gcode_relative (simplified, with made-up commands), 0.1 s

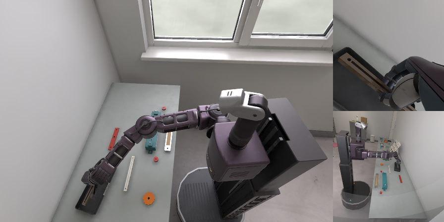R 669 6 73, 1 -1 -100, 94 -34 1, 12, tips 12 27 104, 20 51 105, 6 51 105, -9 35 47, -18 35 43. Base. Camera 299 283 942, -1 -62 -78, -100 7 -4

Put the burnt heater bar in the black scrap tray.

G91 G1 X0.4 Y-1.2 Z-12.4 A0.0 B0.0 C0.0 S0.0
